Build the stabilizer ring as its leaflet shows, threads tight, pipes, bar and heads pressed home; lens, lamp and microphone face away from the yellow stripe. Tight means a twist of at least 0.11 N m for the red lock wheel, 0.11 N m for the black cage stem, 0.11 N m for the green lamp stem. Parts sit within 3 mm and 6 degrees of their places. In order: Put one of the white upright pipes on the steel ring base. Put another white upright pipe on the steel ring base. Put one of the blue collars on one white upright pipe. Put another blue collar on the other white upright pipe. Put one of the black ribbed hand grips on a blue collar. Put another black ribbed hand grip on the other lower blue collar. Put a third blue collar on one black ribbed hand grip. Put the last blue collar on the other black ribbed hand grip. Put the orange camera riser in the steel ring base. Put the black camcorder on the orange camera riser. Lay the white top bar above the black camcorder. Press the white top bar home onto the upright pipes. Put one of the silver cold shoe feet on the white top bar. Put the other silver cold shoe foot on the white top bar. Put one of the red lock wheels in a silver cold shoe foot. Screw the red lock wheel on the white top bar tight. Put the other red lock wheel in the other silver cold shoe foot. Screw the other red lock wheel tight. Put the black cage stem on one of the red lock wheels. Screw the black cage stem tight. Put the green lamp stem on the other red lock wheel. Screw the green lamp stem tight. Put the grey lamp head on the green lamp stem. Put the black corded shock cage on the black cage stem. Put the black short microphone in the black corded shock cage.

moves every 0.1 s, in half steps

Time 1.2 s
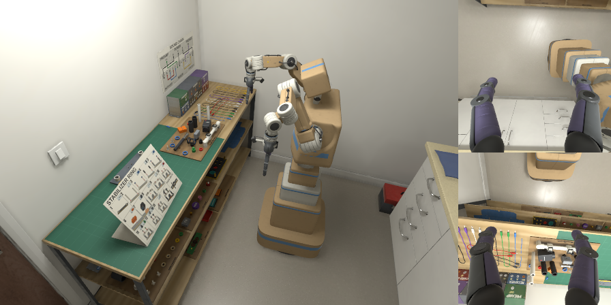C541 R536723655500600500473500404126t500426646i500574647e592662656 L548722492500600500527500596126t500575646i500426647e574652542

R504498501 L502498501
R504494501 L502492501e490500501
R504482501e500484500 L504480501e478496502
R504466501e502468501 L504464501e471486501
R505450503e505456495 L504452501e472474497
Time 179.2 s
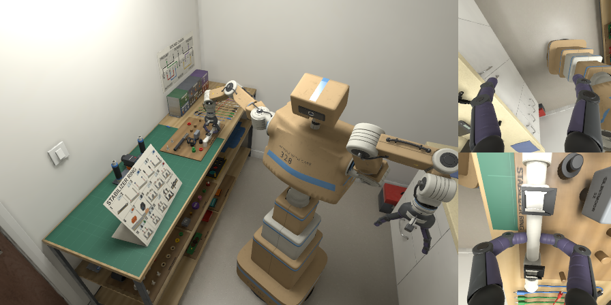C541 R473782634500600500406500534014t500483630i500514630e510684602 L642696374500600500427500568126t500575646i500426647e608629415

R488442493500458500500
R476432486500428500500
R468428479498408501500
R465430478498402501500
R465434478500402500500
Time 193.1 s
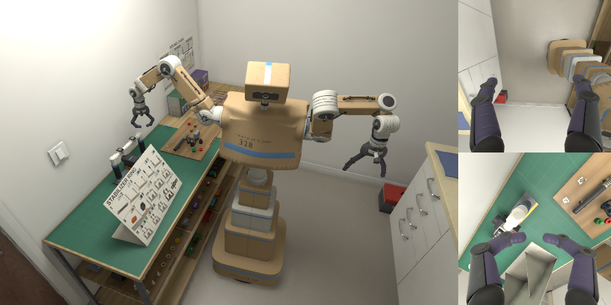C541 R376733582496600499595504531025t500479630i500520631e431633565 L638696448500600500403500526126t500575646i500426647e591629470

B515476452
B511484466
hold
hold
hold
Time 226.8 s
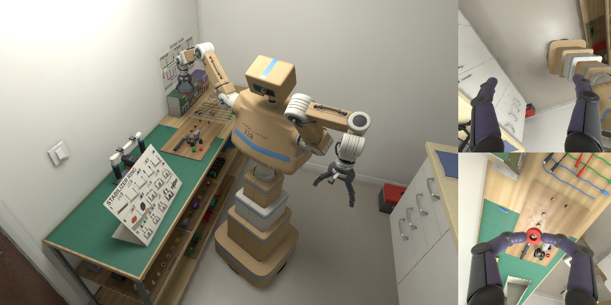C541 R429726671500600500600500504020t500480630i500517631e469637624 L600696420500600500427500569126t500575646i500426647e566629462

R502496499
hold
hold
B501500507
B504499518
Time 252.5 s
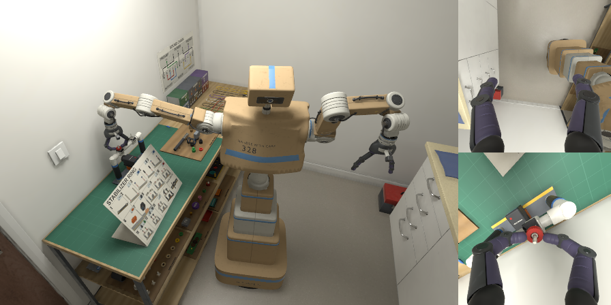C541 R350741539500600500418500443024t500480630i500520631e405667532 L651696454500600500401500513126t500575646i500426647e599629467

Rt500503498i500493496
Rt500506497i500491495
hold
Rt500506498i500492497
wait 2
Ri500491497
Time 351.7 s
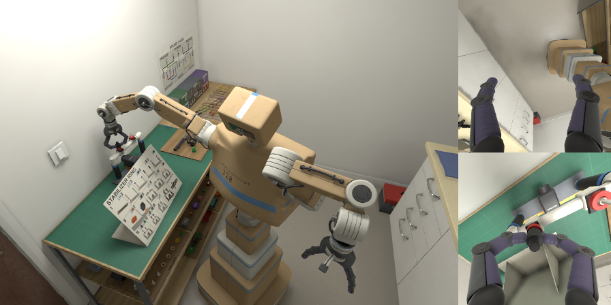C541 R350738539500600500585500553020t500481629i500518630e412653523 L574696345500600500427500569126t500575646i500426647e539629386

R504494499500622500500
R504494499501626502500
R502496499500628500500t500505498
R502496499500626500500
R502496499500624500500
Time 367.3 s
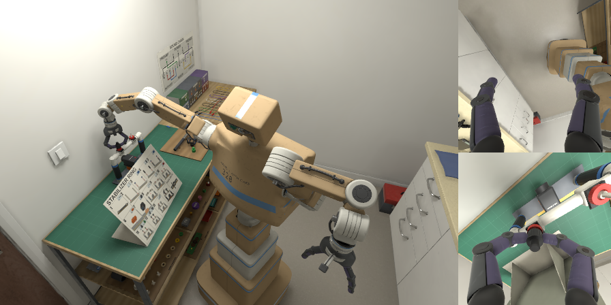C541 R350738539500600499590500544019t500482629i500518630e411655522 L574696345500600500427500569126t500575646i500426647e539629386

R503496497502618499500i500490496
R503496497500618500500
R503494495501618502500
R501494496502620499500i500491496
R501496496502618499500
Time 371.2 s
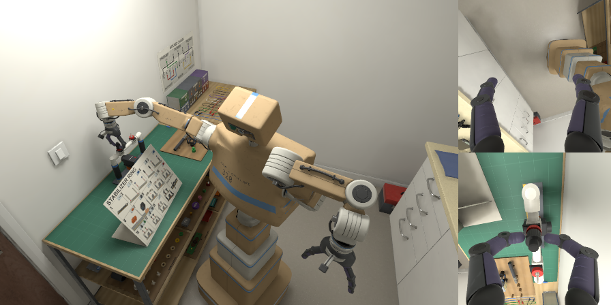C541 R350738539500600500407500537029t500477630i500522631e407665524 L574696345500600500427500569126t500575646i500426647e539629386

R504496501501382502500
R504496501500384500500
R504496499500384500500
R504496499500386500500
R504496499500382500500
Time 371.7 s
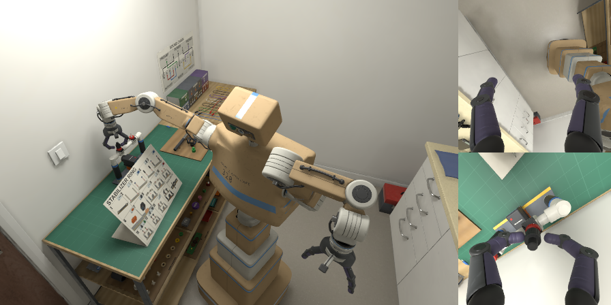C541 R350738539500600500421500438029t500477630i500522631e409659526 L574696345500600500427500569126t500575646i500426647e539629386

R504496501500382500500
R504496501501386502500
R504496501499382502500
R504496499500384500500
R504496499500382500500
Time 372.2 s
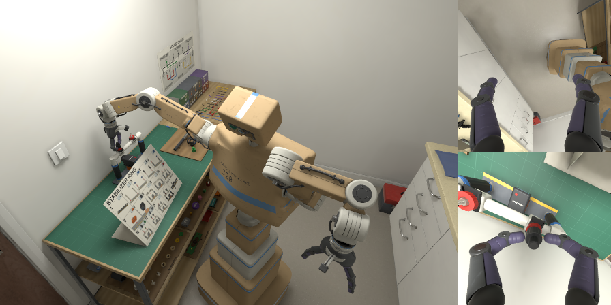C541 R350738539500600500513500401029t500477630i500522631e411655525 L574696345500600500427500569126t500575646i500426647e539629386

R504496501500384500500
R504496501501382502500
R504496501501384502500
R502496499500384500500
R504496499500382500500
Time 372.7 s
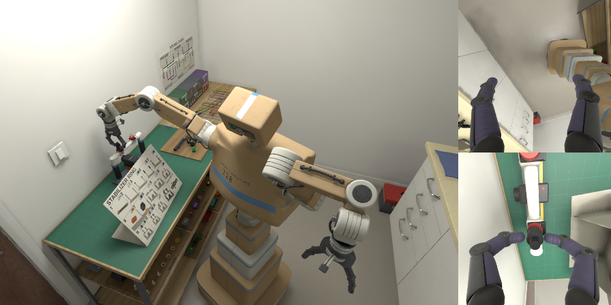C541 R350738539500600501593500463029t500477630i500522631e412653523 L574696345500600500427500569126t500575646i500426647e539629386

R502496501498386501500
R504496501498384501500
R504496501500384500500
R504496499501384502500
R502496501501386502500
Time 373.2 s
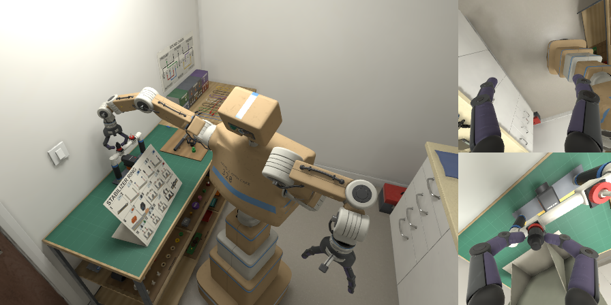C541 R350738539500600500585500553029t500477630i500522631e411654521 L574696345500600500427500569126t500575646i500426647e539629386

R502496501498384501500
R504496501500382500500
R504496501500382500500
R504496499500392500500t500505500i500495500e489528505
R504498499498432501500
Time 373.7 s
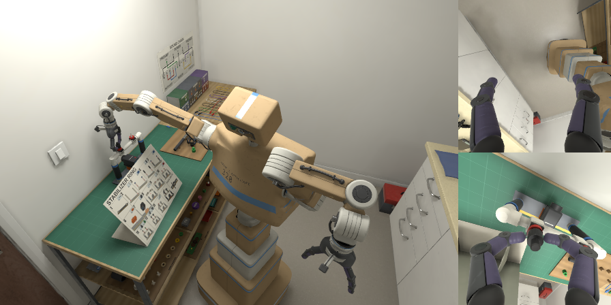C541 R350738539500600501491499600025t500479630i500521631e409658521 L574696345500600500427500569126t500575646i500426647e539629386

R504498501498472499500i500495500
R504496499t500503500i500501500
Rt500500498i500496498
Rt500503497i500491496
Rt500505496i500487494
hold
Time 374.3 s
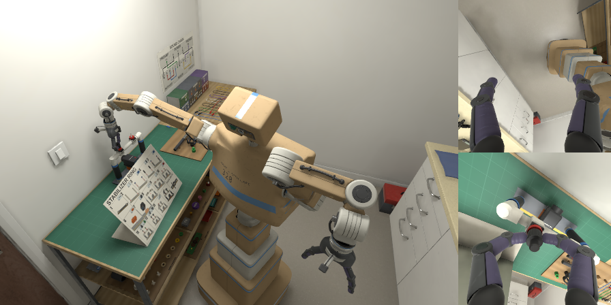C541 R350738539500600500486500599020t500481629i500518630e408660523 L574696345500600500427500569126t500575646i500426647e539629386

R506496498501500502500t500507497i500488494
Ri500488495
hold
R504496499500508500500
R504496499500548500500i500487494
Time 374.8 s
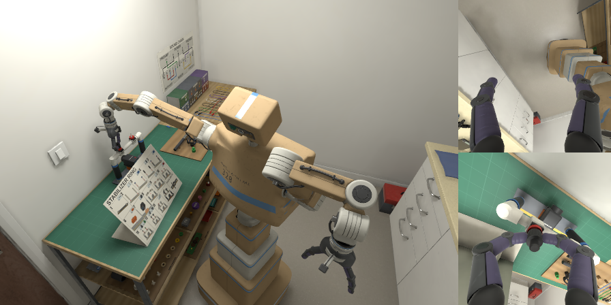C541 R350738539500600500488500599019t500482629i500518630e408660522 L574696345500600500427500569126t500575646i500426647e539629386

R504496499500592500500
R504496499500616500500
R503496497500620500500
R505496497500622500500
R503496497500620500500
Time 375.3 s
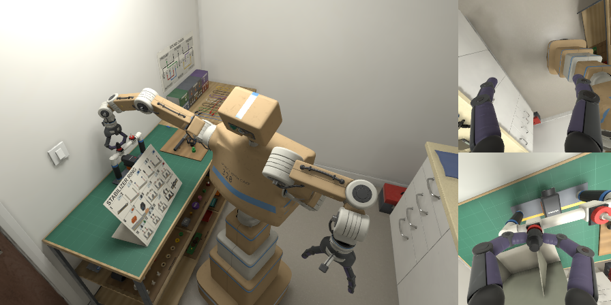C541 R350738539500600499573500568019t500482629i500518630e410655522 L574696345500600500427500569126t500575646i500426647e539629386

R503496497500622500500
R503496495502622499500
R503496495502622499500
R501496496500622500500
R501496496500622500500
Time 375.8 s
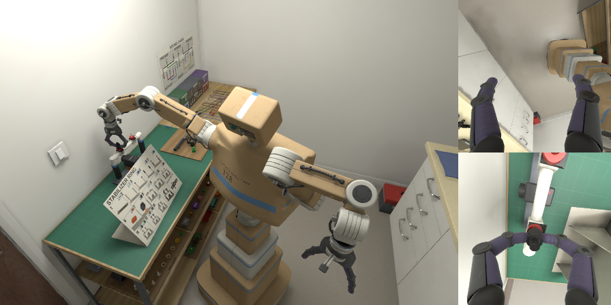C541 R350738539500600500595500468019t500482629i500518630e412653524 L574696345500600500427500569126t500575646i500426647e539629386

R501496498500620500500
R501496498500620500500
R501496498500622500500
R501496498502618499500
R501496498502622499500
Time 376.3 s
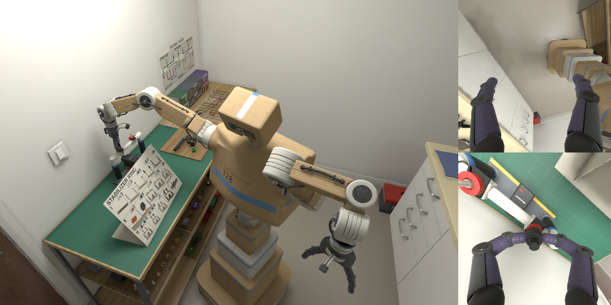C541 R350738539500600499529500404018t500482629i500517630e412655526 L574696345500600500427500569126t500575646i500426647e539629386

R501496498500622500500
R502496499500622500500
R502496499500620500500
R502496499500620500500
R502496499498618501500e491518496
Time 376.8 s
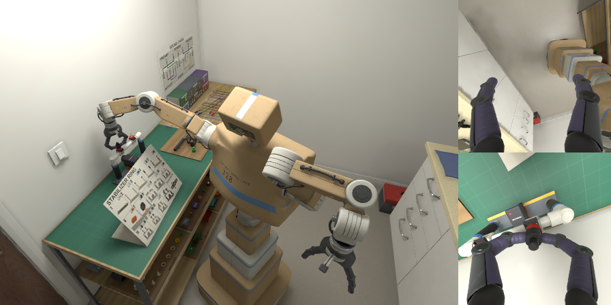C541 R350738539500600500422500437018t500481630i500516630e410659526 L574696345500600500427500569126t500575646i500426647e539629386

R502496499498620501500
R504496499500620500500
R504496499500614500500
R504496499500574500500
R504496499500530500500
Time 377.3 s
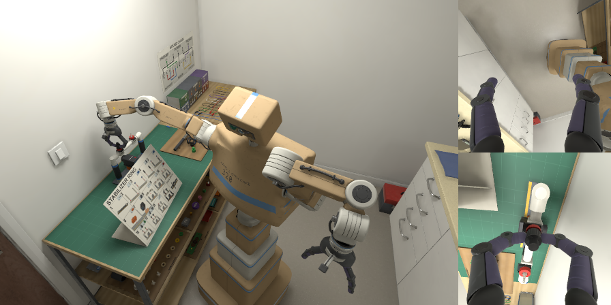C541 R350738539500600500403500523018t500481630i500515630e408664525 L574696345500600500427500569126t500575646i500426647e539629386

hold
hold
hold
R504496499500524500500
R504496499500544500500
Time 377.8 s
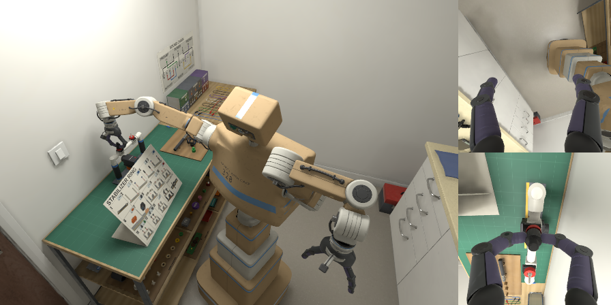C541 R350738539500600500407500537019t500481630i500516630e407664525 L574696345500600500427500569126t500575646i500426647e539629386

R504496499500536500500
hold
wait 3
Rt500506497i500492495
Rt500502499i500497499
Rt500499500i500501500
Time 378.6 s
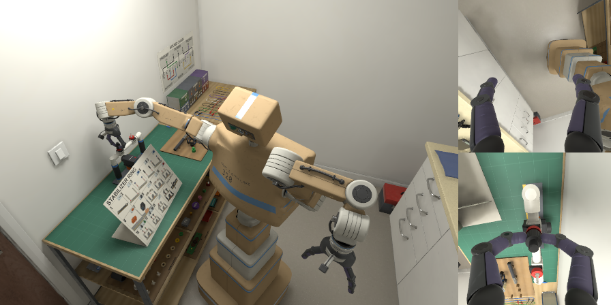C541 R350738539500600500412500547019t500481630i500516630e407665524 L574696345500600500427500569126t500575646i500426647e539629386

Rt500496500i500503500
Rt500495500i500505500
Rt500494500i500508500
Rt500498500i500506500
Ri500503500
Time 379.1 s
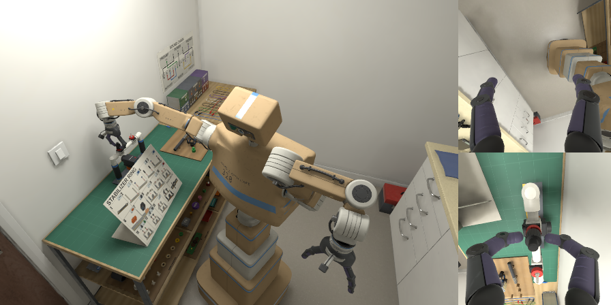C541 R350738539500600500412500547033t500474630i500524630e407665524 L574696345500600500427500569126t500575646i500426647e539629386

hold
hold
R504494501
R506482500
R509468504500496500500t500498500i500502500
R530452519500480500500
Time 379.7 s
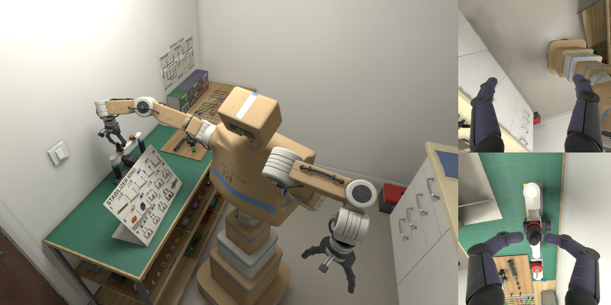C541 R350735539500600500411500546033t500475630i500524630e407664524 L574696345500600500427500569126t500575646i500426647e539629386

R551444538500462500500e541438547
R572460554500448500500e559434578
R583480565500438500500e571448589
R577498558500442500500
R564500547501450498500
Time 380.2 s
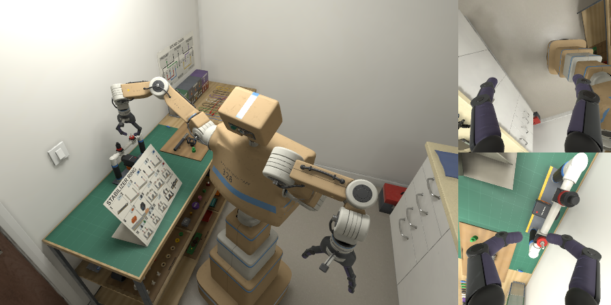C541 R367728553498600499400498500036t500473630i500526631e422651543 L574696345500600500427500569126t500575646i500426647e539629386

R545500532501464498500
R532498519501478498500
R519498510
R509496504500496500500
hold
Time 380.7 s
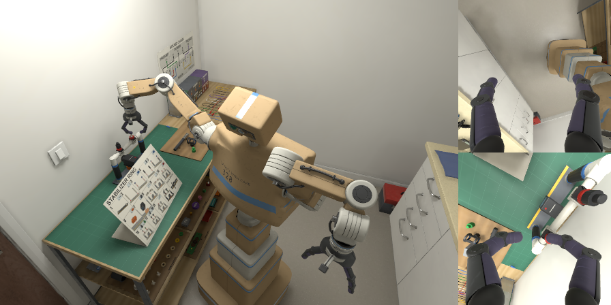C541 R372728557499600500401499486036t500473630i500526631e428649548 L574696345500600500427500569126t500575646i500426647e539629386

R502496499500500500500
hold
hold
hold
B494503500
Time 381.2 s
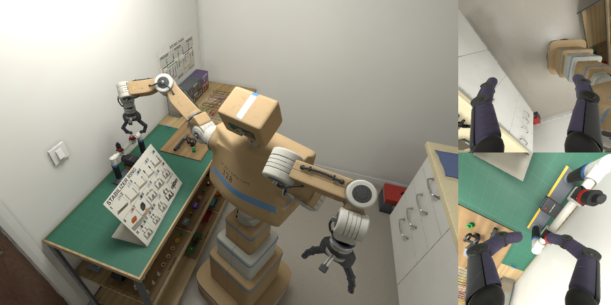C541 R372728557500600500401500486036t500473630i500526631e427649548 L574696345500600500427500569126t500575646i500426647e539629386

B483509500
B470516500
B459523500
B450528500
R508496500 B446529500
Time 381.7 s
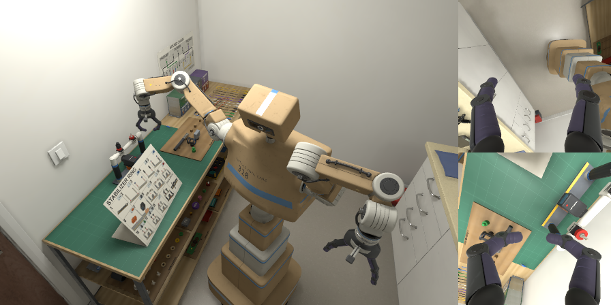C541 R394728564499600500401499486036t500473630i500526631e446649554 L595696351500600500427500568126t500575646i500426647e557629391

B443530500
B446529500
B452526500
B460522500
B472516500
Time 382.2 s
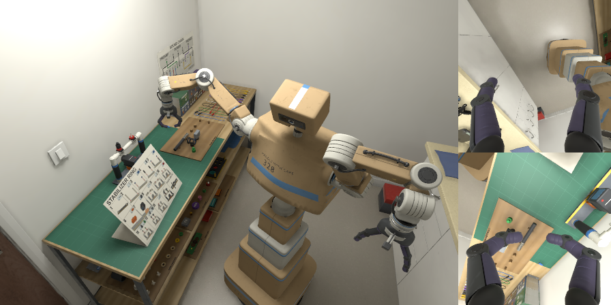C541 R420728573500600500401499486036t500473630i500526631e472649563 L621696360500600500427500569126t500575646i500426647e584629401

B484509500
hold
hold
hold
hold
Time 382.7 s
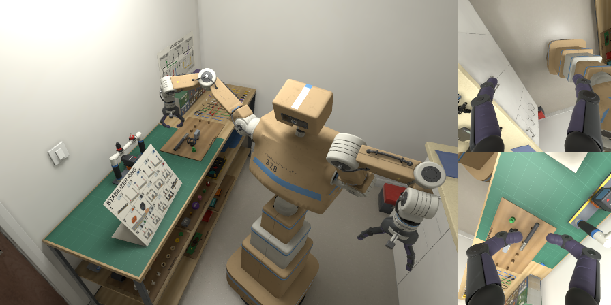C541 R422729573500600500401500486036t500473630i500526631e477649564 L623696361500600500427500569126t500575646i500426647e589629402

hold
R515512509500498500500
R521534515500494500500
R534566528500488500500
R549588537500484500500
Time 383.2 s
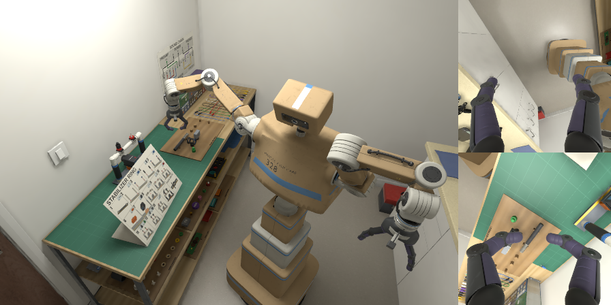C541 R425736577500600500402500482036t500473630i500526631e480652570 L623696361500600500427500569126t500575646i500426647e589629402

R556604541500480500500
R556604541501480502500
R558606541500480500500
R556600541500482500500
R552594540502484499500
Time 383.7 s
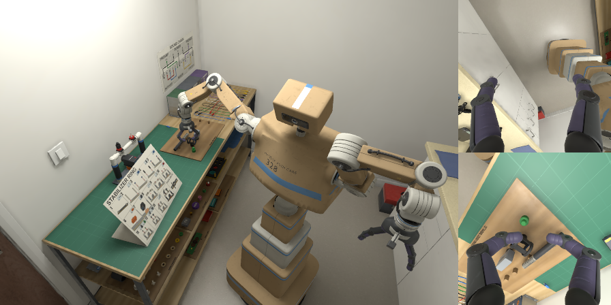C541 R440766588500600499407500464036t500473630i500526631e486663581 L623696361500600500427500569126t500575646i500426647e589629402

R542580533502486501500
R528558522
R515534509501496502500
R505514503
R502502499
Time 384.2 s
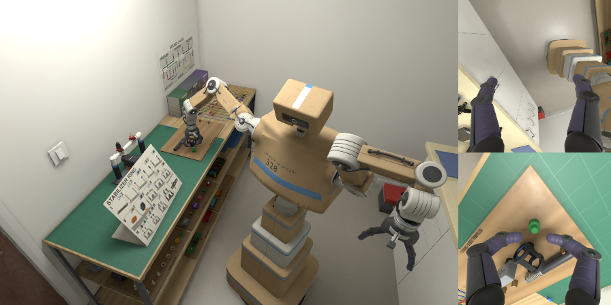C541 R445778592500600500409500459036t500473630i500526631e486669583 L623696361500600500427500569126t500575646i500426647e589629402

hold
hold
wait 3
R503498503
hold
hold
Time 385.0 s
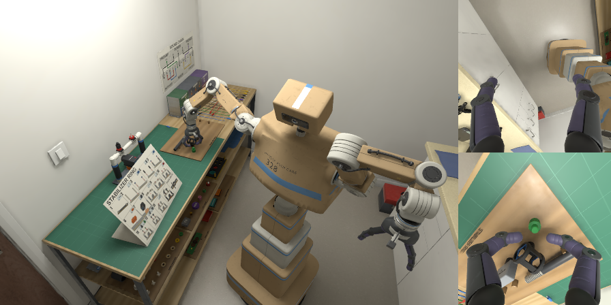C541 R445778592500600500409500459036t500473630i500526631e486669583 L623696361500600500427500569126t500575646i500426647e589629402

hold
R502512499
R502530499
R501540498
R502542499
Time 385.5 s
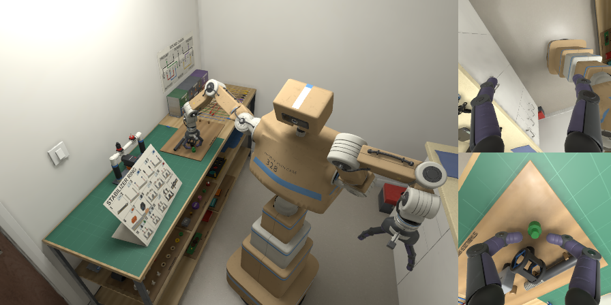C541 R445784592500600500409500459036t500473630i500526631e484673582 L623696361500600500427500569126t500575646i500426647e589629402

R502532499
R502520501
R502508501
R504500499
hold
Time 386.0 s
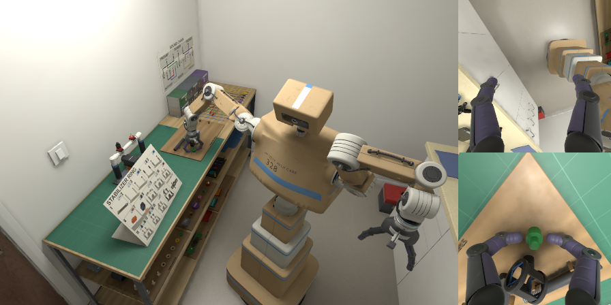C541 R445789592500600500409500459036t500473630i500526631e482676582 L623696361500600500427500569126t500575646i500426647e589629402

R502496499t500506500i500495500
hold
Rt500506500i500495500
Ri500495500
Ri500495500
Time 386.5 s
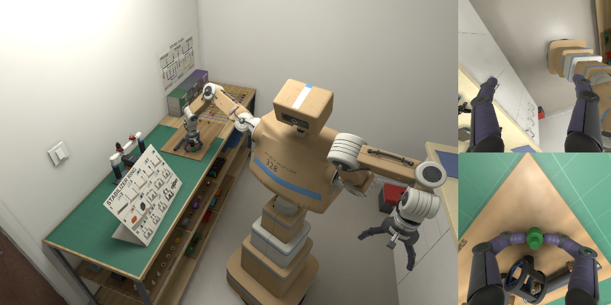C541 R444789592500600500409500459024t500480630i500520631e482676582 L623696361500600500427500569126t500575646i500426647e589629402

Rt500502500i500495500
Rt500498499i500499499
Rt500500499i500497498
Rt500503498i500494497
Rt500504498i500494497
Rt500505498i500493498
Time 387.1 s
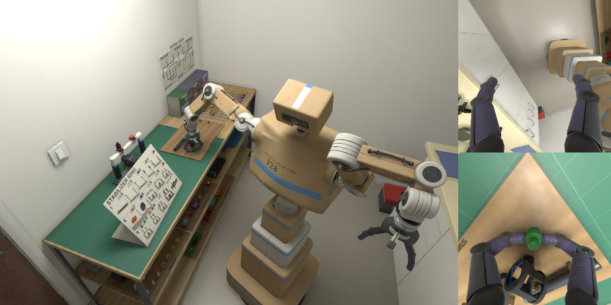C541 R444789592500600500409500459021t500480629i500517630e482676582 L623696361500600500427500569126t500575646i500426647e589629402

Rt500505498
hold
Rt500505498i500493497
Rt500505498i500492496
R502494499
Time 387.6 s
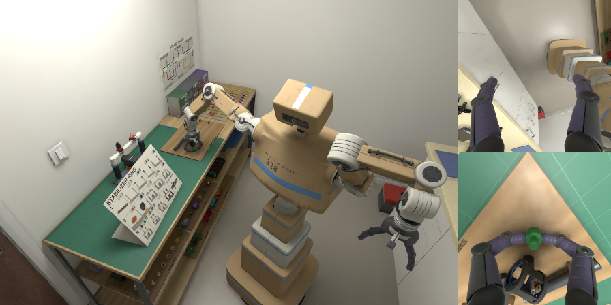C541 R444789592500600500409500459020t500480629i500517630e482676582 L623696361500600500427500569126t500575646i500426647e589629402

R502480499500498500500
R499462496500492500500
R484438486500466500500
R464418474500436500500
R452410465500416500500
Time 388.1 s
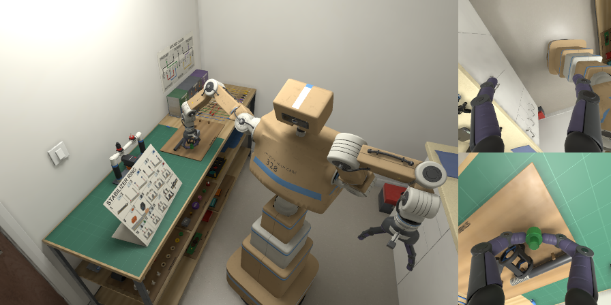C541 R441778589499600500421500439020t500480629i500517630e483670581 L623696361500600500427500569126t500575646i500426647e589629402

R444406461500404500500
R444408459500402500500
R444406459500402500500e469454452
R444406459500402500500
R444404459500402500500
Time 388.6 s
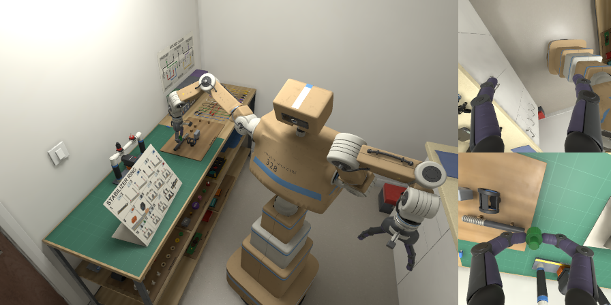C541 R427757580499600500486500401020t500480629i500517630e477658571 L623696361500600500427500569126t500575646i500426647e589629402

R446406458500404500500
R446406458500402500500
R446406458498402501500
R447410462498406501500
R454420466500418500500
